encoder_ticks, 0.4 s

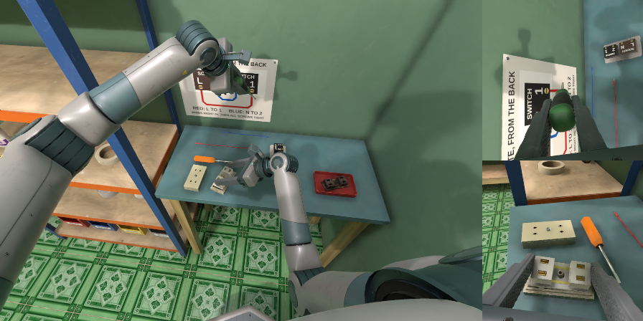R joints 11 -3 9 103 41 -82 132, 635 -112 51, 51 63 -58, 73 -67 -8, 85. L joints 77 2 -67 81 -127 69 141, 740 -210 344, 47 -51 -72, -75 20 -63, 29. Torso joints 802. Base. Head -17 49. Camera 131 -24 723, 62 -19 -76, -29 -96 0
2169,2015,2145,3221,2514,1115,3547,85,2924,2066,1280,2965,605,2834,3649,29,802,0,0,2048,1853,2608

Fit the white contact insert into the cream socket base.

2168,2016,2113,3233,2445,1113,3554,75,2924,2067,1280,2966,605,2834,3650,19,802,0,0,2048,1854,2608
